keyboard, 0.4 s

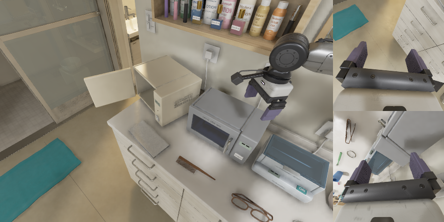R 294 358 377, -1 100 0, -14 0 99, 94. L -377 518 -10, -10 57 81, 99 0 12, 94. Base. Head -36 46. Camera 652, 0 72 70, 100 0 0

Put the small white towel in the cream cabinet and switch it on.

B 40 10 -12.5
